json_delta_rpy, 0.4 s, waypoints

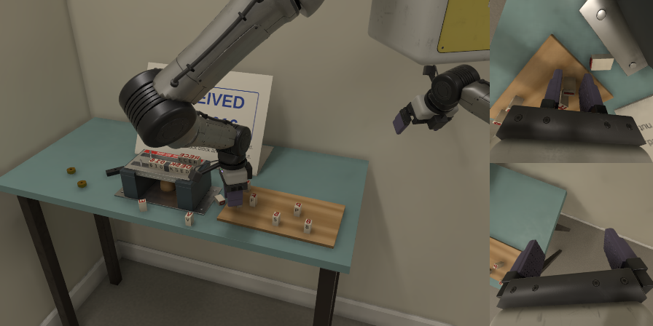R 262 -121 961, 57 0 -82, 0 -100 0, 94. L 276 359 790, 0 0 -100, 100 7 0, 29. Base. Camera -592 498 1422, 84 -17 -52, -20 -98 0

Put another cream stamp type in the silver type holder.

{"right": {"position": {"x": -0.1, "y": 0.6, "z": 0.0}}, "left": {"position": {"x": -0.1, "y": 0.0, "z": -1.0}, "rotation": {"roll": 0.1, "pitch": 0.0, "yaw": 0.1}, "grip": 0.15}, "base": {"forward": -0.1, "left": -0.1, "turn_left": 0.0}}
